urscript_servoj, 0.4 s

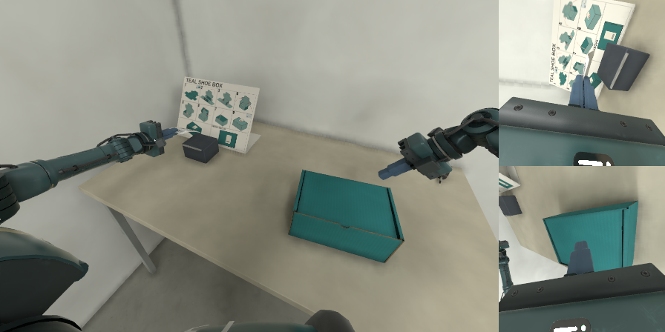R joints 87 32 -89 51 -59 73 -168, 628 -181 195, 7 57 -82, 4 -82 -57, 0. L joints 53 67 -69 64 22 14 -31, 650 519 186, 97 -14 -19, -19 2 -98, 0. Torso joints 423. Base. Head 19 39. Camera 110 28 562, 73 26 -63, 33 -94 0
servoj([1.5098, 0.5579, -1.5608, 0.8833, -1.0302, 1.2754, -2.9361]) # right
rq_move(255) # right
servoj([0.9309, 1.1675, -1.2102, 1.1211, 0.3838, 0.2373, -0.5489]) # left
rq_move(255) # left
set_torso([0.423])
set_base([0.000, 0.000, 0.0000])
set_head([0.3396, 0.6794])

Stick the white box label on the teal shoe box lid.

servoj([1.5105, 0.5619, -1.5615, 0.8906, -1.0319, 1.2719, -2.9313]) # right
rq_move(252) # right
servoj([0.9098, 1.1872, -1.1867, 1.1926, 0.3911, 0.1898, -0.5661]) # left
